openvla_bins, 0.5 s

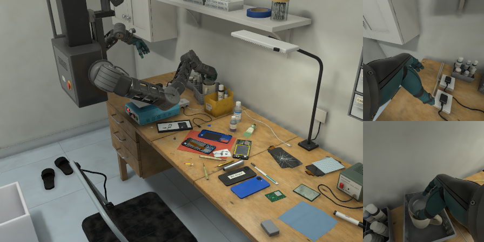R 170 -259 2126, 12 50 86, 98 7 -19, 33, tips 16 13 125, 15 78 126, 6 45 63, -10 43 56. L -231 -423 2199, 48 82 31, -25 47 -85, 89, tips 15 5 125, 21 -99 126, 4 -99 125, -13 -100 122. Camera 929, -3 -88 -48

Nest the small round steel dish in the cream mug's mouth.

129 141 135 128 128 128 47 128 128 128 128 128 128 128 128 128 128 128 128 128 128 128 128 128 128 237 128 128 128 128 128 128 128 128 128 128 128 128
